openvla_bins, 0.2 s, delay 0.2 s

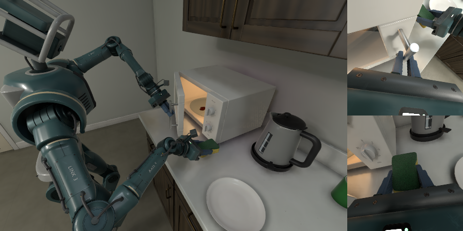R 144 144 699, 81 13 57, 45 49 -75, 52. L -14 -11 794, 60 79 9, -52 47 -71, 12. Camera 1494, 0 -83 -55

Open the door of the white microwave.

128 128 128 128 128 128 116 94 122 137 128 145 138 0
